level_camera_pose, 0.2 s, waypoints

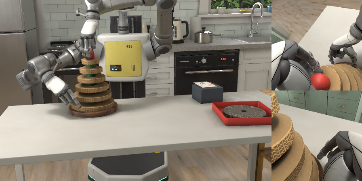R -280 400 1340, 50 82 28, 46 2 -89, 52, tips 11 4 134, 16 97 135, 7 47 80, -11 43 71. L -212 191 1403, 7 97 21, 22 -22 95, 31, tips 15 -27 134, 26 -73 135, 6 -75 135, -11 -44 62. Base. Camera 1240, -1 25 97, 100 2 0
R430600585550582528546502411052t500500500i500500500m500500500r500500500 L447548601507597521522478595031t500500500i500500500m500500500r500500500 B500500500

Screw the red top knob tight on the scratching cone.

R430601585550582527545502411050t500502501m500500499 L446548601520597511584477550017t502476492i498513496m500511496r500498498
